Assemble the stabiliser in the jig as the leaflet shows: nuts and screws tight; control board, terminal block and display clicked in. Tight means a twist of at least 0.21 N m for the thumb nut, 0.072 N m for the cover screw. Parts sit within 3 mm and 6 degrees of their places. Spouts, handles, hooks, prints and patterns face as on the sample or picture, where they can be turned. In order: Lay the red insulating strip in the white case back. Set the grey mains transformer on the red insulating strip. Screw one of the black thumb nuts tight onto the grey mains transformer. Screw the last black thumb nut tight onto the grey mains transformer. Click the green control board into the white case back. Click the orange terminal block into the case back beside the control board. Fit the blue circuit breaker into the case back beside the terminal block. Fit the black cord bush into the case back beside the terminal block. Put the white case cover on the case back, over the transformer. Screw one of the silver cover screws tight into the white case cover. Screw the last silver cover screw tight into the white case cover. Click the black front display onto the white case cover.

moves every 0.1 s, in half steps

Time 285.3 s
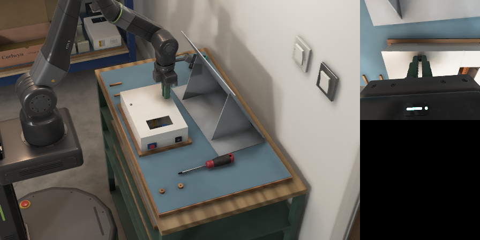C541 R488817644501600500532500405007e425692632

R498502499500602500500
R498502499500602500500
R498502499499602502500
R498502499500602500500
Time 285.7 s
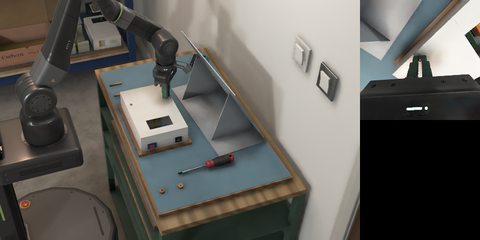C541 R488817644500600500457500410007e425692632

R497502501500602500500
R497502501500602500500
R497502501500602500500
R498502499500602500500
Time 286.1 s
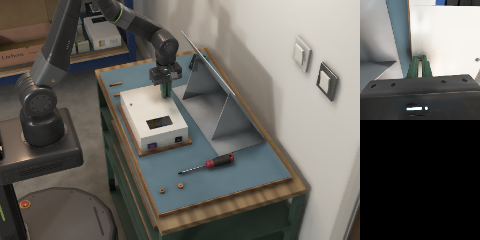C541 R488818644500600500406500466007e425692632

R498502499500602500500
R498502499500594500500
R497502501500558500500
R497502501500522500500
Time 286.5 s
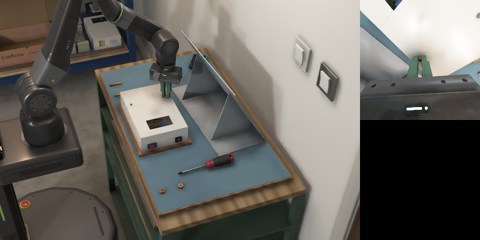C541 R488818644500600500404500528007e425692632

hold
hold
R497502501500500500510
hold
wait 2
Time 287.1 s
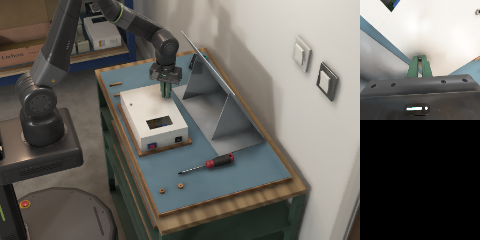C541 R488818644500600500405500530009e425692632

hold
hold
R498500499500492500500
R498500499500456500500
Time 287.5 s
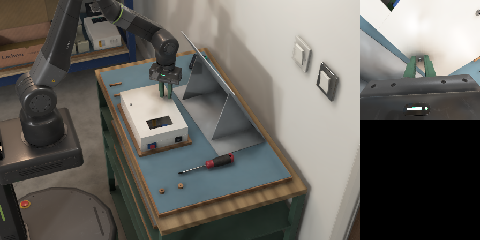C541 R488818644500600500404500529017e425692632

R498500499500418500500
R497498501500402500500
R499498502500398500500
R500498500502398501500
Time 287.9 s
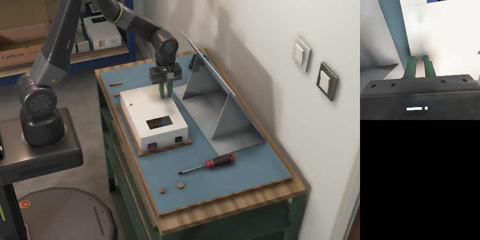C541 R488818644500600499408500460017e425692632

R498498499502400501500
R498498499500400500500
R498498499500398500500
R498498499500398500500
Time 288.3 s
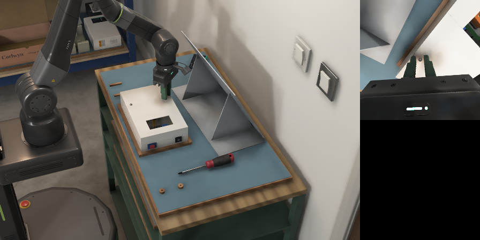C541 R488818644500600500454500411017e425692632

R498498499500400500500
R498498499500400500500
R498498499500398500500
R498498499500398500500
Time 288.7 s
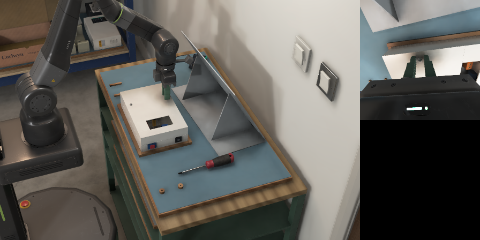C541 R488817644500600500530500404017e425692632

R498500499500398500500
R498500499500400500500
R498498499500400500500
R497498501500398500500
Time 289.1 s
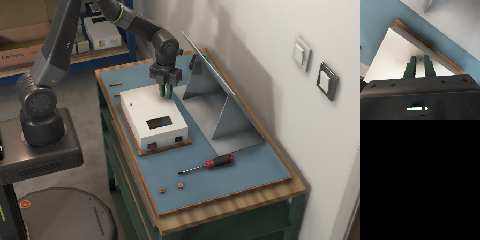C541 R488817644500600500592500462017e425692632

R497498501500398500500
R498500499500400500500
R498500499500400500500
R498498499500398500500
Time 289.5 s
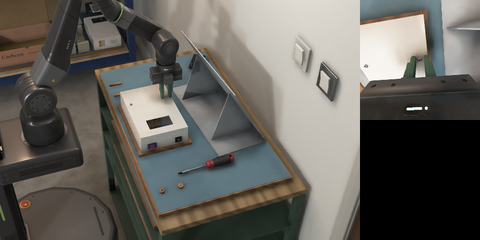C541 R488818644500600500593500538017e425692632

R498498499500398500482
R498498499503398499500
R498498499502406501500
R498498499500442500500
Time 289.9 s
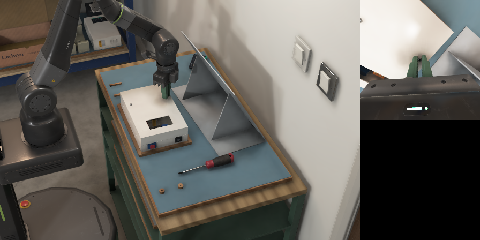C541 R488817644499600500541500591007e425692632

hold
hold
hold
hold
hold
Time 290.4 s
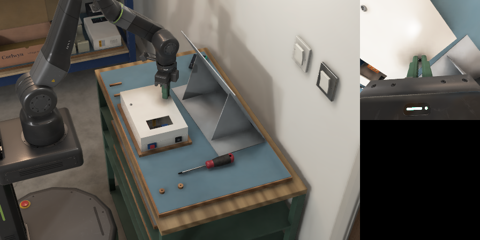C541 R488817644499600500533500594007e425692632

R498498499500542500500
R498498499500586500500
R498498499498600499500
R498498499498602499500
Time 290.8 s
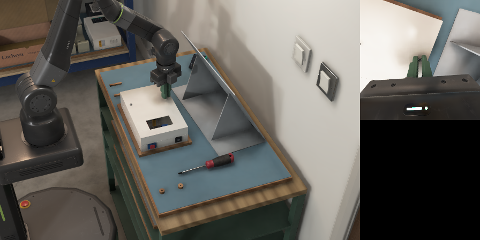C541 R488817644500600500582500558007e425692632

R498498499500602500500
R498498499500600500500
R498498499500600500500
R498498499500602500500
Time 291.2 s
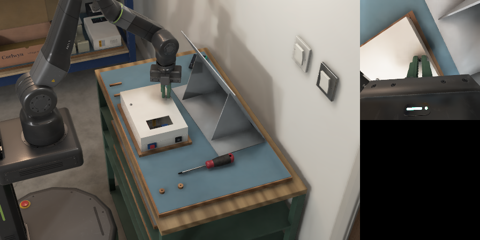C541 R488818644500600500599500484007e425692632

R498498499500602500500
R498498499500600500500
R498498499500600500500
R498498499498602499500
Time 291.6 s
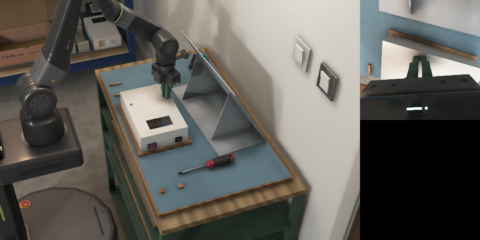C541 R488818644500600500559500419007e425692632

R498498499500602500500
R498498499500602500500
R498498499500602500500
R498498499500600500500
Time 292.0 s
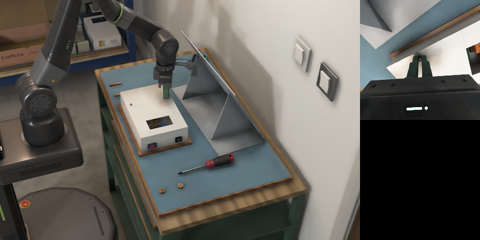C541 R488818644500600500484500401007e425692632

R497498501500600500500
R497498501500602500500
R497498501500602500500
R497498501500600500500
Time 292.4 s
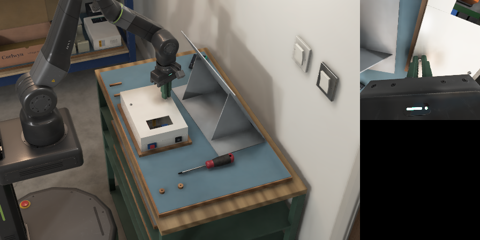C541 R488818644500600500420500441007e425692632

R497498501500600500500
R497498501500602500500
R497498501500602500500
R497498501500594500511
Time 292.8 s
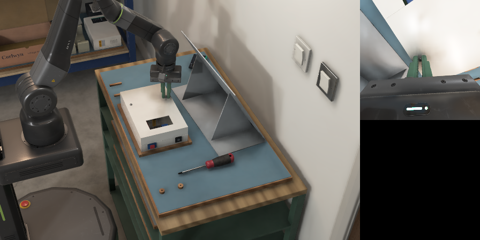C541 R488818644500600500401500513007e425692632

R497498501500558500500
R497498501500520500500
hold
hold
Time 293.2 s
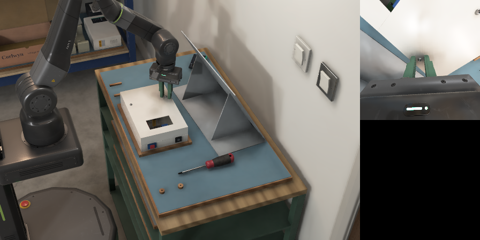C541 R488818644500600500405500530018e425692632

hold
R498500499500492500500
R498500499500456500500
R498498499500418500500
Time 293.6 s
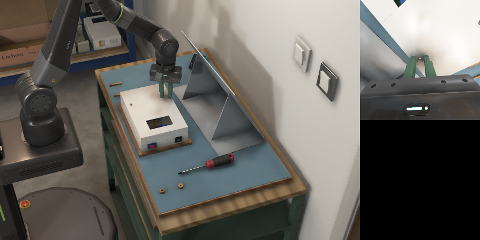C541 R488818644500600500401500516018e425692632

R498498499500402500500
R498498499500400500500
R498498499500398500500
R498498499500398500500
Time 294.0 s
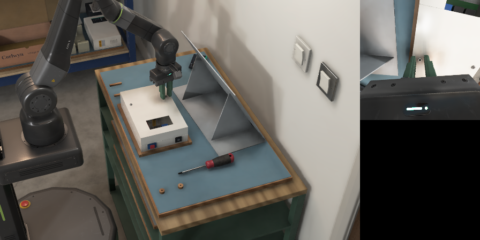C541 R488818644500600500418500443018e425692632

R498498499500400500500
R498498499500400500500
R498500499500398500500
R498500499500398500500
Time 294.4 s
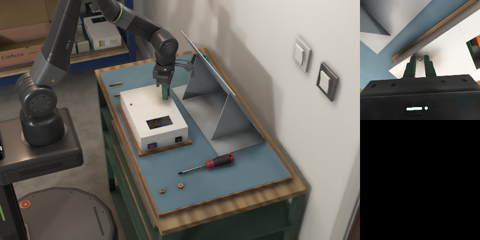C541 R488818644501600500491500400018e425692632

R498498499500400500500
R498498499500400500500
R498498499500398500500
R498498499500398500500
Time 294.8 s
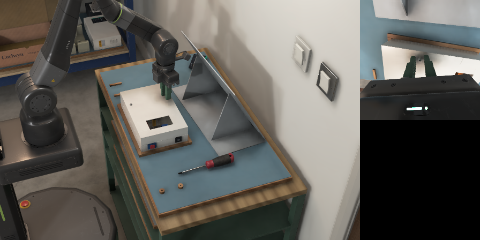C541 R488817644501600500564500423018e425691632

R498498499500400500500
R497500501500400500500
R499500502500398500500
R498498499500398500500
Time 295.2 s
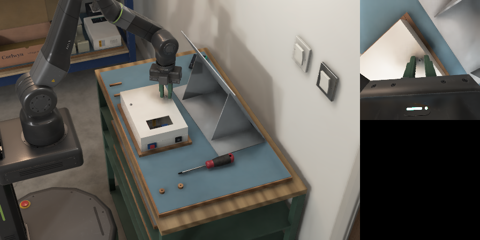C541 R488818644500600500600500490018e425692632

R498498499500398500500
R498498499500400500500
R498500499500400500500
R498500499500398500481
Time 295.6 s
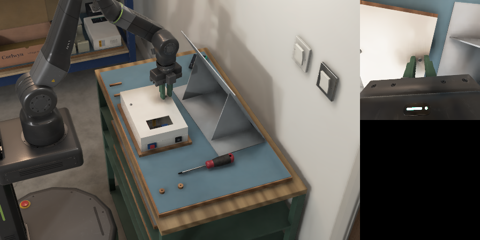C541 R488818644500600500578500563018e425692632

R498498499500398500500
R498498499500406500500
R498498499501442498500
hold
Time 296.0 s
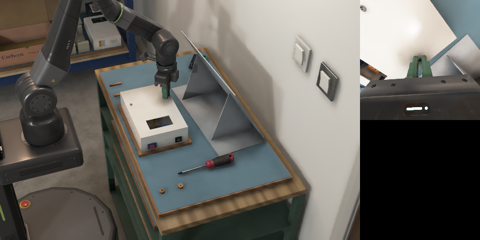C541 R488818644500600500534500594007e425692632

R497498501500498500500
hold
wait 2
R498498499500544500500
R498498499500586500500
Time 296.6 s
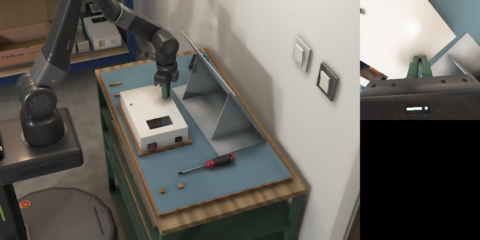C541 R488818644500600500546500589007e425692632

R498498499500600500500
R498498499500600500500
R498498499500600500500
R498498499500602500500
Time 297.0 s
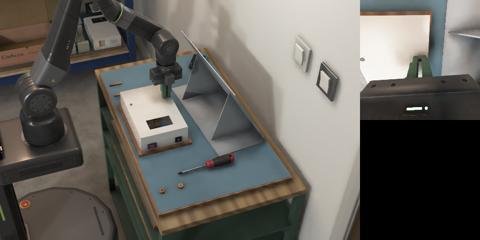C541 R488818644500600500595500532007e425692632

R497498501500602500500
R498498499500602500500
R498498499500602500500
R498498499500600500500
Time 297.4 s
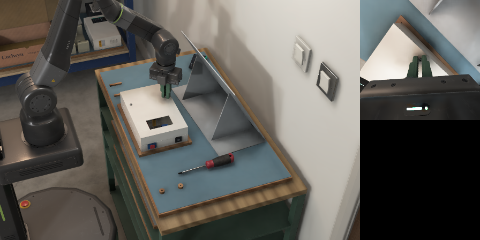C541 R488818644500600500590500455007e425692632

R498498499500600500500
R498498499500602500500
R498498499498602499500
R498498499498600499500
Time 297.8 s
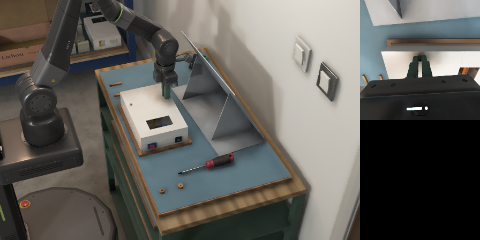C541 R488818644500600500532500405007e425692632

R498498499500600500500
R498498499500602500500
R498498499500602500500
R498498499500600500500
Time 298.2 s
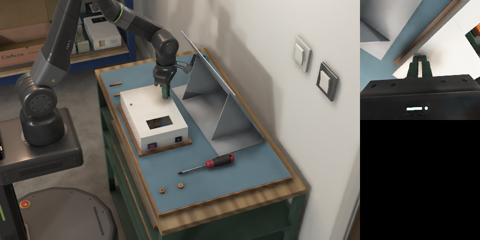C541 R488818644500600500457500410007e425692632

R498498499500600500500
R498498499500602500500
R498498499500602500500
R498498499500602500500
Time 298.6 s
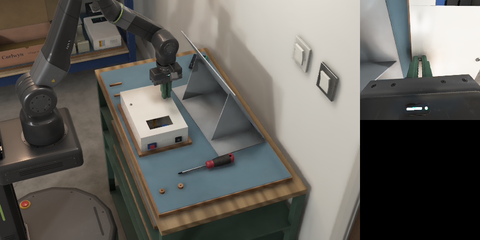C541 R488818644500600500406500466007e425692632

R498498499500602500500
R498498499500594500510
R498498499500558500500
hold
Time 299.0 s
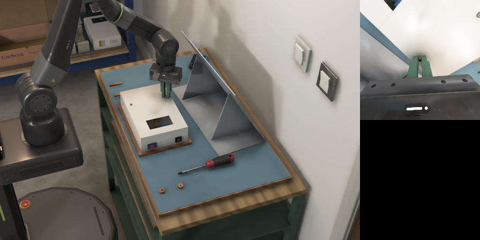C541 R488818644500600500404500529007e425692632

hold
hold
hold
R497498501500494500500
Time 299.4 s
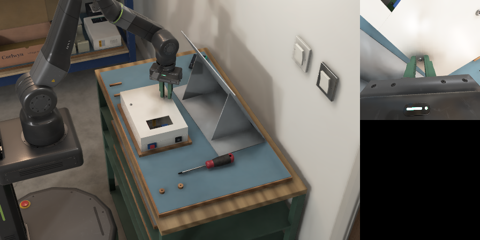C541 R488818644500600500405500530017e425692632

R497500501500458500500
R498500499500418500500
R498498499500402500500
R498498499500398500500
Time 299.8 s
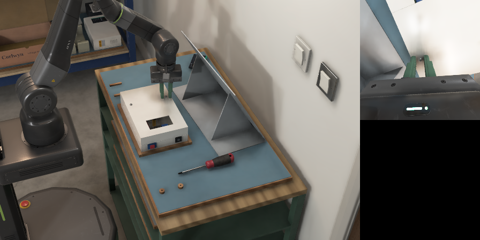C541 R488818644500600500401500488017e425692632

R498498499500398500500
R498498499500400500500
R498498499500400500500
R498500499500398500500
